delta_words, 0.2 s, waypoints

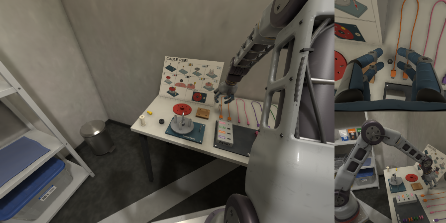R 346 422 649, 6 94 34, 98 1 -20, 31, tips 18 -24 146, 18 24 146, -18 24 146, -18 -24 147. Base. Head -10 39. Camera 514, 0 63 78, 100 0 0

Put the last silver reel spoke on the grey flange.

R down 7 away 1 close 1i500500500m500500500r500500500 B500499501 E499500
